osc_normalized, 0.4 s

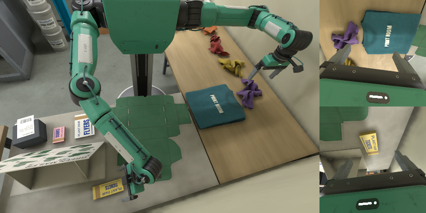R 769 -138 108, 9 -57 -82, 99 16 -1, 110. L 386 576 321, 0 0 -100, 0 -100 0, 110. Base. Camera 836 -41 863, -50 13 -85, 13 99 8

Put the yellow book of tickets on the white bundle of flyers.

[0.008, -0.293, -0.320, 0.009, 0.000, -0.002, -0.34, 0.001, -0.002, 0.000, 0.000, 0.000, 0.000, -1.00, 0.000, 0.000, 0.000]
